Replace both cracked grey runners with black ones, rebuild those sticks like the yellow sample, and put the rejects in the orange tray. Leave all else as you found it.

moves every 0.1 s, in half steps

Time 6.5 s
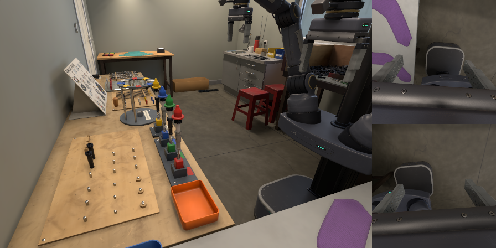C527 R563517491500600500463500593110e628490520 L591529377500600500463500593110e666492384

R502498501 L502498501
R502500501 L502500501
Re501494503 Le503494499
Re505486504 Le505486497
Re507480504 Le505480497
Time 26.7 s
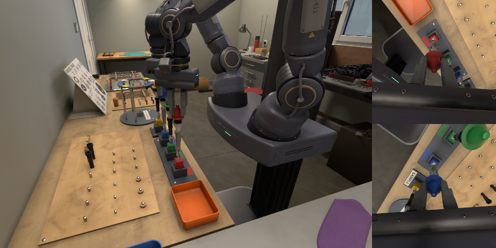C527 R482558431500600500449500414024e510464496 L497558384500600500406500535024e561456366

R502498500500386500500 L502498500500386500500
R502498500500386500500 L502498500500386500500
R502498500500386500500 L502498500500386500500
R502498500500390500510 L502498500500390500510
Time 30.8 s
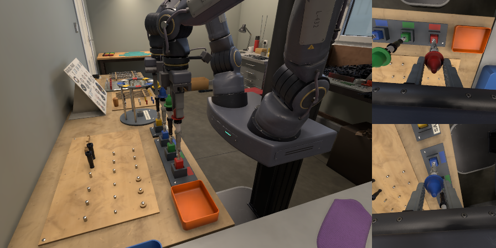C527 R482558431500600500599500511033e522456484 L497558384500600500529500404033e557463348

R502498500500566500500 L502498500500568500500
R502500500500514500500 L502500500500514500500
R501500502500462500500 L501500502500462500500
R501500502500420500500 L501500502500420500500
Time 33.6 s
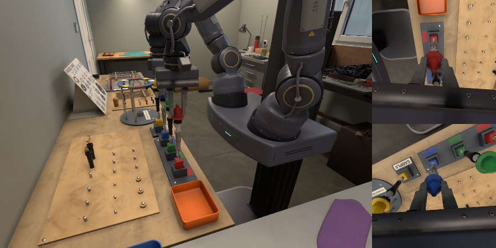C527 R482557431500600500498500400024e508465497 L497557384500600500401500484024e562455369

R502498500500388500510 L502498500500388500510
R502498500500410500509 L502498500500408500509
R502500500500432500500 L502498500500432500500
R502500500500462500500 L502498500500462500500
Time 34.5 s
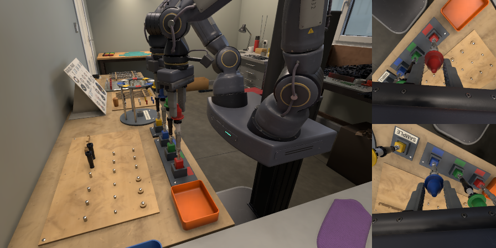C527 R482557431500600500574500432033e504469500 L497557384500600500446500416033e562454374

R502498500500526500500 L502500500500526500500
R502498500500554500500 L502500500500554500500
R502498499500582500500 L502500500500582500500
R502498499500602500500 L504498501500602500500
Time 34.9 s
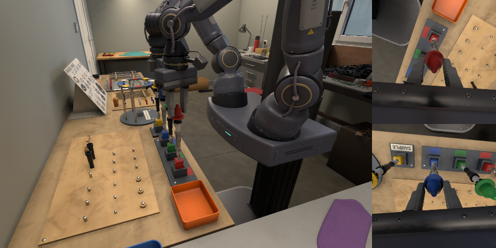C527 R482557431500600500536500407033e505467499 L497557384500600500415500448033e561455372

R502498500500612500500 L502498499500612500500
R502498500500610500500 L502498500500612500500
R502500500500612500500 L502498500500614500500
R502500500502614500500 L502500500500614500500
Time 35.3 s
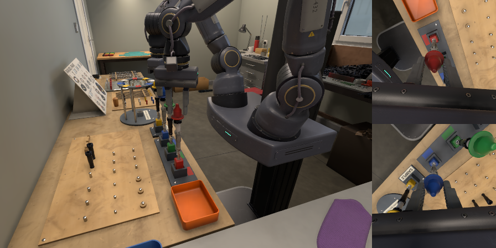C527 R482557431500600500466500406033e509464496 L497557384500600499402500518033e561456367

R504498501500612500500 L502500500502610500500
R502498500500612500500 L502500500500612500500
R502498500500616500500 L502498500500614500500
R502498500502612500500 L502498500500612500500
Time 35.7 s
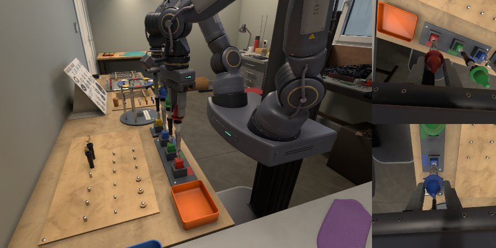C527 R482557431500600500404500472033e513462493 L497557384500600500456500590033e561457363

R502500500500612500500 L502498500500612500500
R502500500500612500500 L502500500500612500500
R502498500500612500500 L502500500500612500500
R502498500500614500500 L502500500500614500500
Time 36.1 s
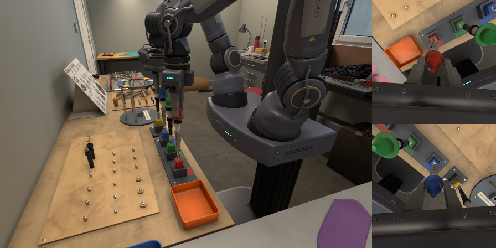C527 R482557431500600500414500551033e515460491 L497557384500600500535500594033e560458359

R502500500500612500500 L502498500500612500500
R502500500500616500500 L502498500500616500500
R502498500500612500500 L502500500500612500500
R502498500500612500500 L502500500500612500500
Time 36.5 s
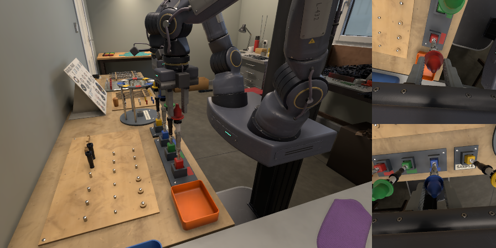C527 R482557431500600500480500598033e518459489 L497557384500600500593500536033e559459356

R502498500500614500500 L502498500500614500500
R502498500500614500500 L502498499500614502500
R502498500500612500500 L502498500500612502500
R502500500500612500500e504498493 L502498500500612500500
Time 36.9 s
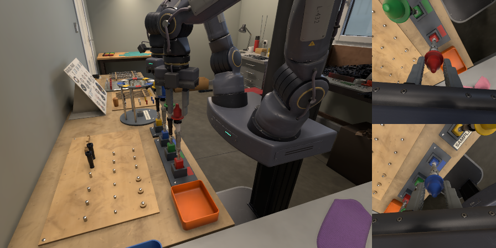C527 R482557431500600500559500581033e520457486 L497557384500600500590500456033e559461353

R502500500500614500500 L502500500500614500500
R502500500500614500500 L502500500500614500500
R502498500500612500500 L502500500500612500500
R502498500500610500485 L502498500500610500485
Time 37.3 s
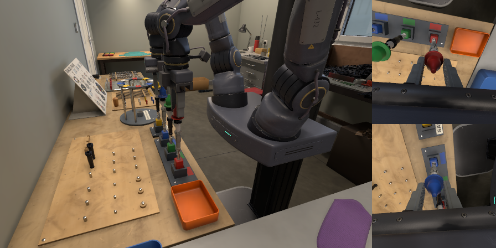C527 R482557431500600500599500511033e522457484 L497557384500600500528500404033e558463349

R502498500500594500500 L502498500500594500500
R502498500500566500500 L501498502500566500500
R502500500500514500500 L501500502500514500500
R501500502502462500500 L502500500500462500500
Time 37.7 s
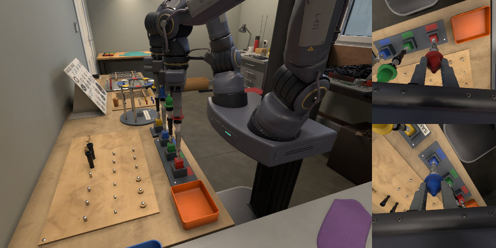C527 R482557431500600500598500481024e523456483 L497557384500600500498500400024e557464347

R501500502500420500500 L502498500500420500500
R501500502500398500500 L502498500500398500500
R502500500500388500493 L502498500500388500493
R502500500500384500504 L502498500500384500504
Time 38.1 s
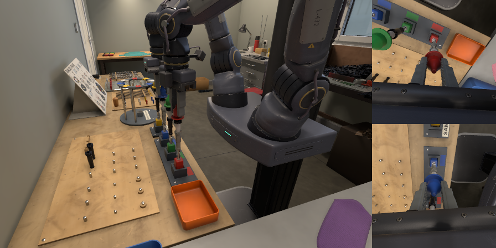C527 R482557431500600500586500551024e521457485 L497557384500600500566500424024e558462350

R502500500500388500500 L502498500500388500500
R502500500500386500500 L502498500500386500500
R502500500498388500500 L502498500500388500500
R502500500498388500500 L502498500500388500500
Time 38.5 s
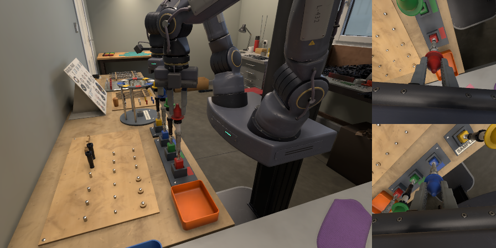C527 R482557431500600500520500598024e519458487 L497557384500600500600500497024e559460353

R502500500500384500500 L502498500500384500500
R502500500500386500500 L502498500500386500500
R502500500500386500500 L502498500498386500500
R502500500498386500500 L502498500498386500500
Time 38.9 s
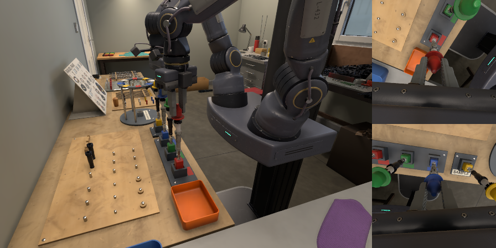C527 R482557431500600500440500580024e517459489 L497557384500600500568500573024e560459357

R502500499498388500500 L502498500500388500500
R502500499500388500500 L502498500500388500500
R502500499500388500500 L502498500500388500500
R502500500500388500500e482512514 L502498500500388500500
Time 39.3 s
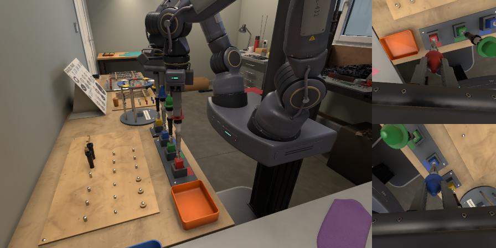C527 R482557431500600500401500511024e515460491 L497557384500600500493500600024e560458360

R502500500498384500500 L502498500500384500500
R502500500498386500500 L502498500500386500500
R502500500500386500500 L502498500500386500500
R502500500500386500500 L502498500500386500500
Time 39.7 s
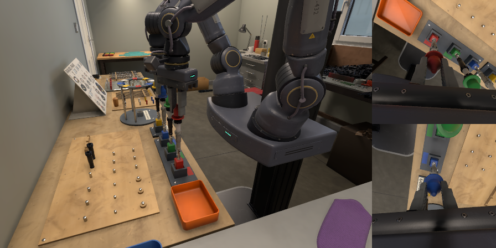C527 R482557431500600500426500433024e512462494 L497557384500600500421500561024e561457364

R502500500500386500500 L502498500500388500500
R502500500500388500500 L502498500500388500500
R502500500500386500500 L502498500500386500500
R502500500500386500500 L502498500500386500500
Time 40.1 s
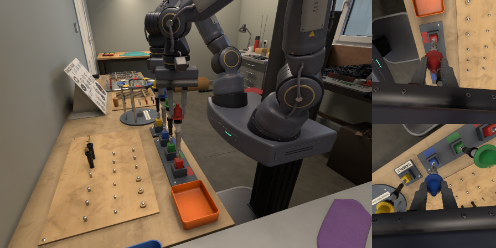C527 R482557431500600500498500400024e509465497 L497557384500600500401500485024e561456368

R504500501500384500500 L502498500500384500500
R504500501500388500510 L501498502500388500510
R502500500500408500509 L501498502500408500500
R502500500500432500500 L502498500500432500500
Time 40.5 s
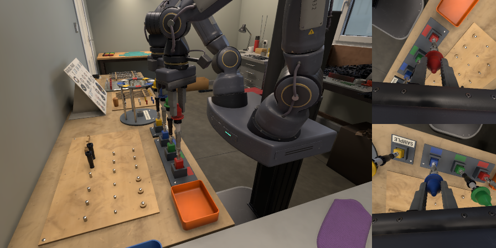C527 R482557431500600500566500425028e505467499 L497557384500600500437500422029e562455372

R502500500500462500500 L502498500500462500500
hold
R502498500
hold
L502500500500500500500
hold
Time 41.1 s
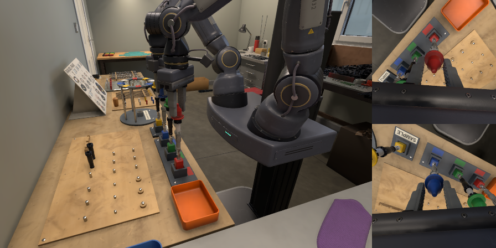C527 R482557431500600500574500432033e504468500 L497557384500600500446500416034e562455373

hold
hold
R502498500500524500500 L502498499500526500500
R502498500500554500500 L502498500500554500500
R502498499500582500500 L502498500500582500500
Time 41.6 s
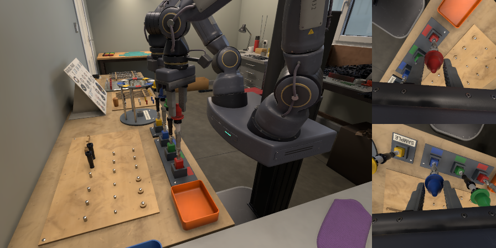C527 R482557431500600500560500420033e505467499 L497557384500600500431500427034e562455372

R502500499500600502500 L504500501500602500500
R502498500500610502500 L502500499500610500500
R502498500500614500500 L502498499500614500500
R502498500500614500500 L502498500500612500500
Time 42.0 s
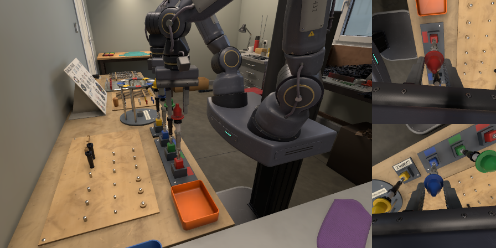C527 R482557431500600500486500401033e509464497 L497557384500600500400500497034e561456368

R502498500500614500500 L502498500500612500500
R502500500500612500500 L502500500500612500500
R502500500500612500500 L502500500500614500500
R502498500500612500500 L502500500500612500500
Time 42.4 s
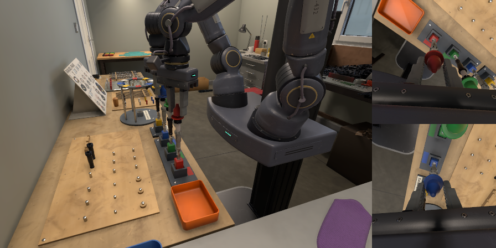C527 R482557431500600500417500444033e512462494 L497557384500600500430500572034e561457364

R502498500500612500500 L502498500500612500500
R502498499500612500500 L502498500500612500500
R502498499500612500500 L502498500500612500500
R502498500500614500500 L502500500500614500500
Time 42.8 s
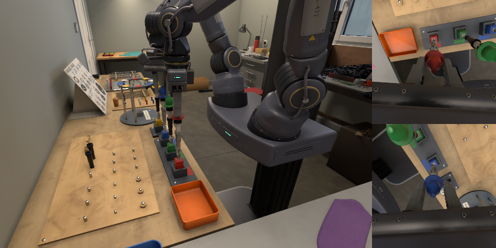C527 R482557431500600500401500513033e515460491 L497557384500600500495500600034e560458360

R501500502500612500500 L502500500500614500500
R502500500500612500500e504498493 L502500500500612500500
R502498500500614500500 L502498500500612500500
R502498500500614500500 L502498499500614500500
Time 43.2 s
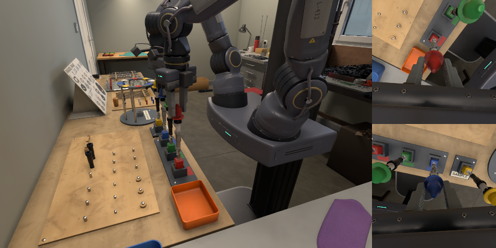C527 R482557431500600500451500587033e517459490 L497557384500600500577500564034e560459357

R502498500500614500500 L502498500500616500500
R502500500500616500500 L502500500500614500500
R502500500500616500500 L502500500500614500500
R502498500500614500500 L502498500500614500500
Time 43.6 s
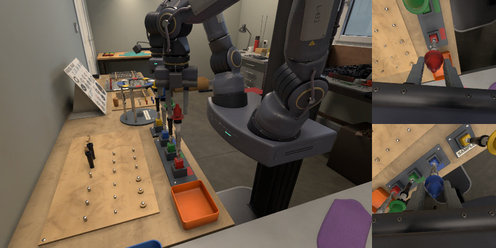C527 R482557431500600500522500597033e519458487 L497557384500600500600500496034e559460353

R502498500500612500500 L502498500500612502500
R502498500500612500500 L502500500500612502500
R502500500500612500500 L502500500500612500500
R502500500500614500500 L502498500500614500500
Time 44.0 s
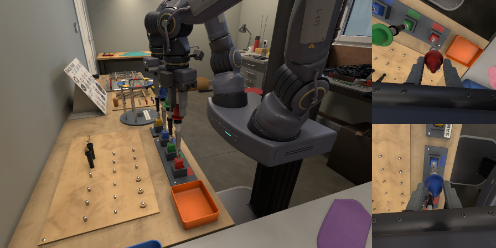C527 R482557431500600500587500550033e521457485 L497557384500600500564500423034e558462350

R502500500500610500485 L502498500500610500484
R502498500500594500500 L502500500500594500500
R502498500500566500500 L502500500500566500500
R501498502500514500500 L502498500500514500500
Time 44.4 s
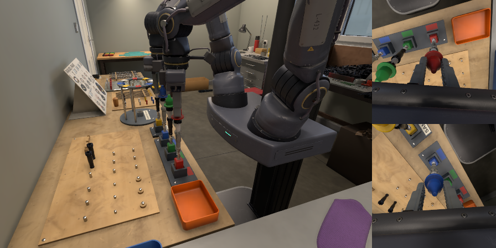C527 R482557431501600500597499475032e523456483 L497557384500600500493500400024e557464347

R501500502500462502500 L502498500500464500500
R503498503500422502500 L501498502500422500500
R502498500500400500500 L501498502500398500494
R502498500500388500494 L501498502500388500500
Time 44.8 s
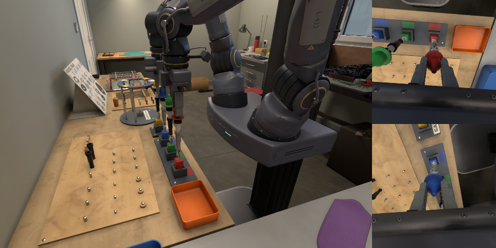C527 R482557431500600500599500512024e522457484 L497557384500600500529500404024e558463349

R502498500500386500500 L502498500500388500500
R502498500500388500500 L502498500500388500500
R502498500500390500500 L502498500500388500500
R500498500500388502500 L502498500500386500500
